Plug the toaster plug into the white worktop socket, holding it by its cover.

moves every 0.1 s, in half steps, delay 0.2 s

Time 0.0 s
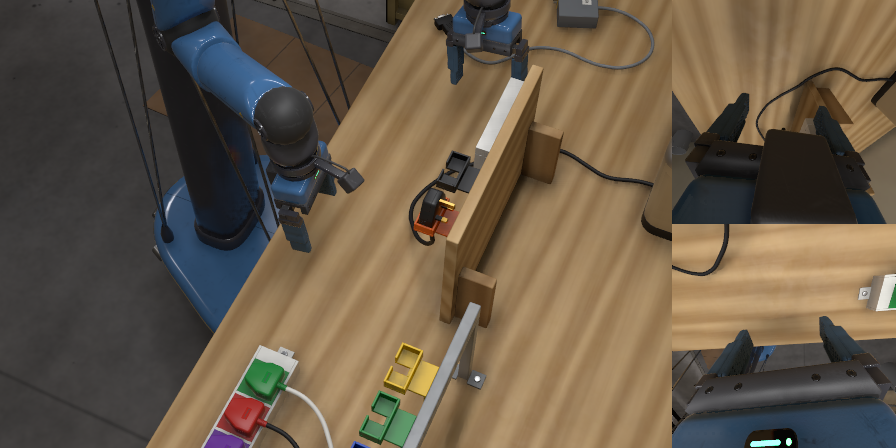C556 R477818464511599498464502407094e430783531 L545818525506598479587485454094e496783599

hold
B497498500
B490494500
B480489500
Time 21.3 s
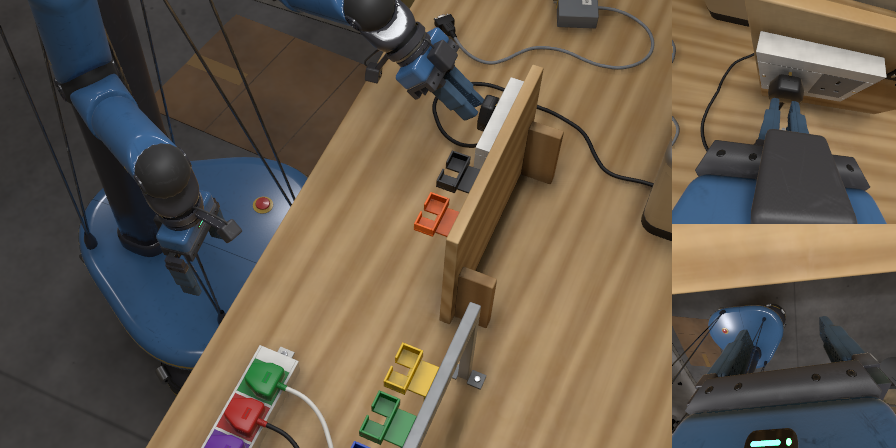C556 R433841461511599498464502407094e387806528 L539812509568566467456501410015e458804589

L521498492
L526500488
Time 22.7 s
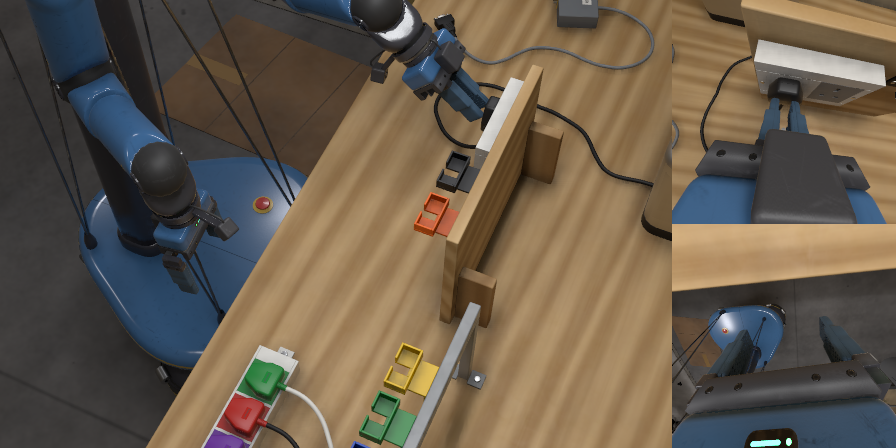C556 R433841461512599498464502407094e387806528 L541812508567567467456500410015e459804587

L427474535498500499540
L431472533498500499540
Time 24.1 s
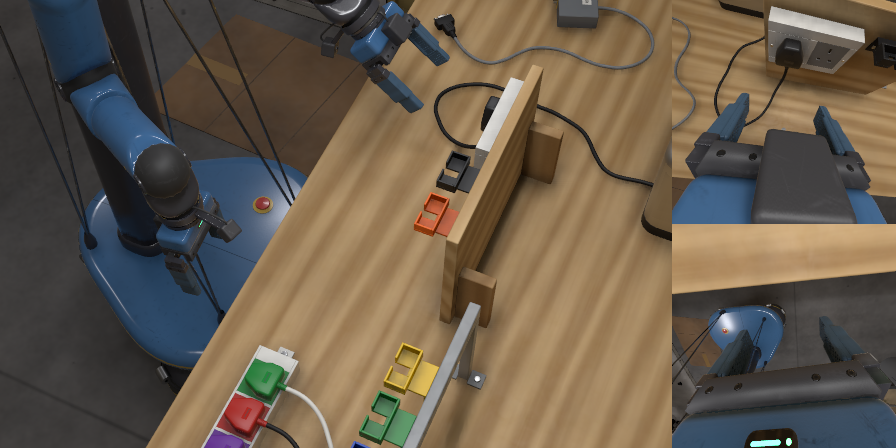C556 R433841461511599498464502407094e387806528 L522806517567566467456500410094e450807597

hold
hold
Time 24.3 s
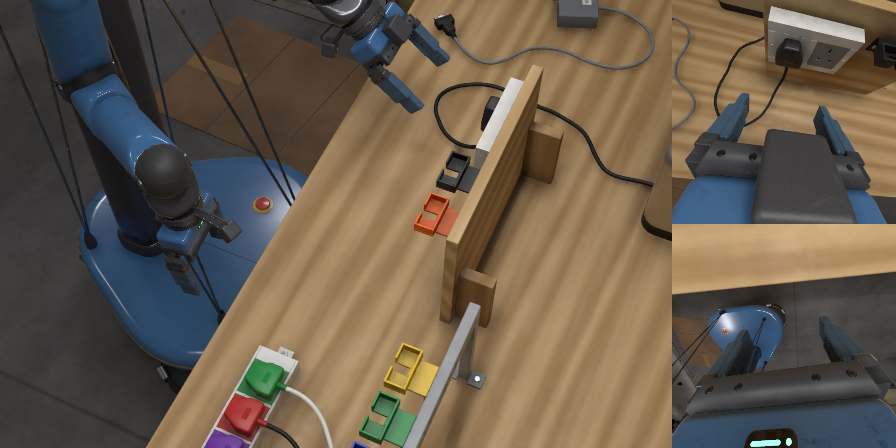C556 R433841461511599498464502407094e387806528 L522806517567566467456500410094e450807597

hold
hold
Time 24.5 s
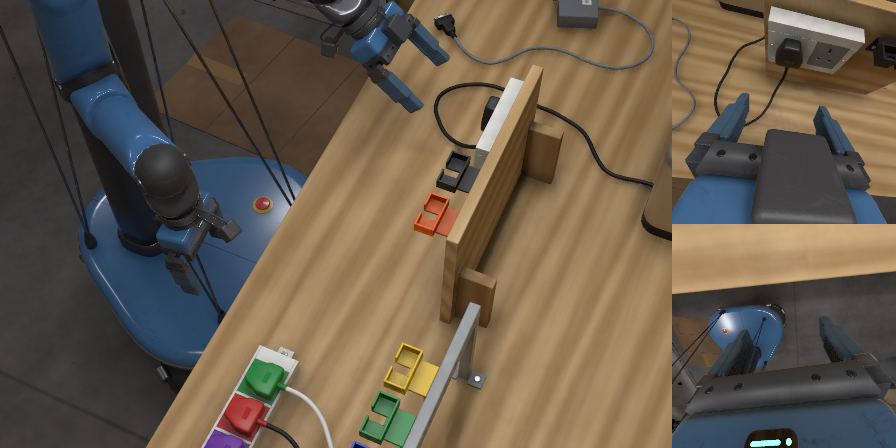C556 R433841461511599498464502407094e387806528 L522806517567566467456500410094e450807597

hold
hold
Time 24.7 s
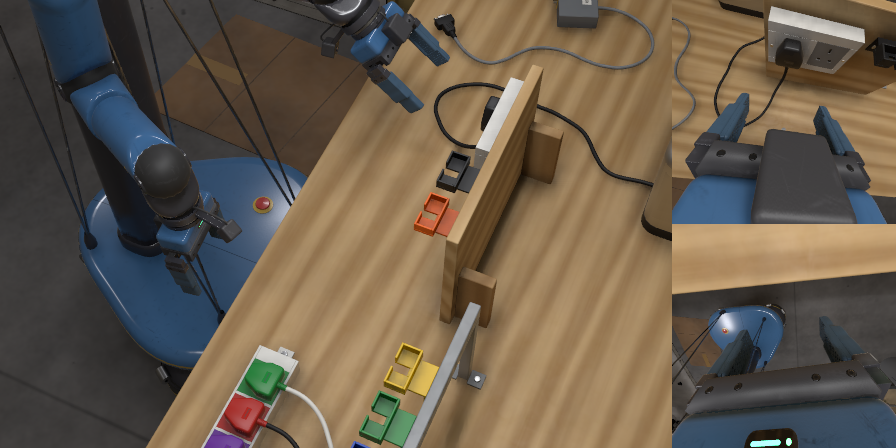C556 R433841461511599498464502407094e387806528 L522806517567566467456500410094e450807597

hold
hold
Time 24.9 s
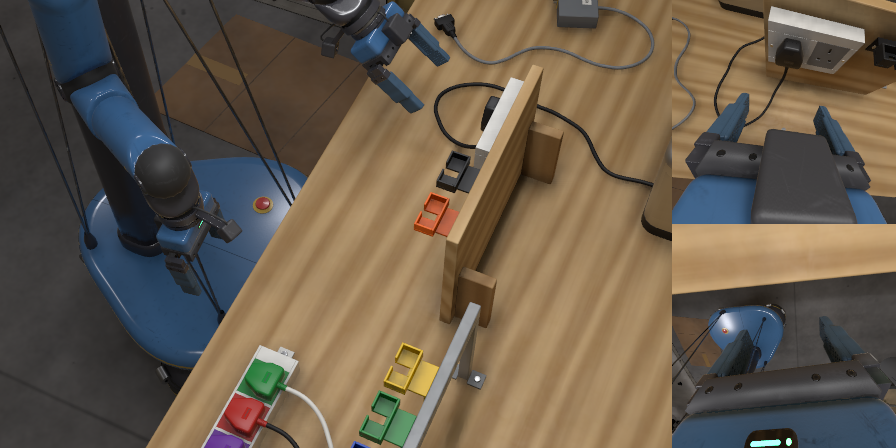C556 R433841461511599498464502407094e387806528 L522806517567566467456500410094e450807597

hold
hold
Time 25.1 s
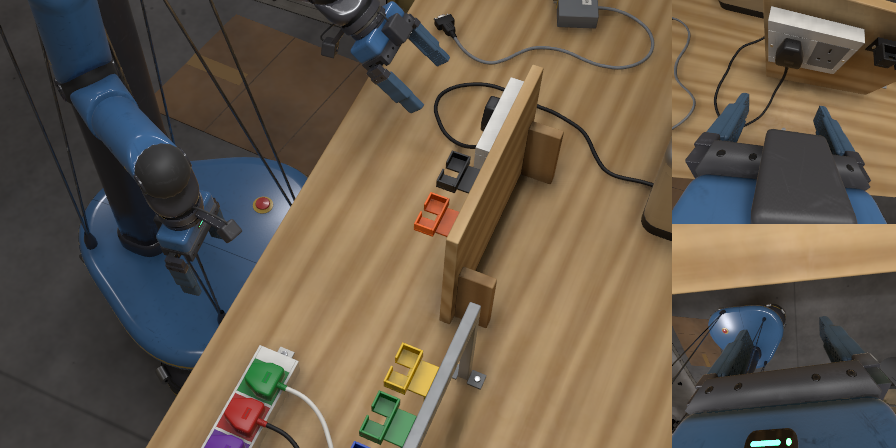C556 R433841461511599498464502407094e387806528 L522806517567566467456500410094e450807597

done
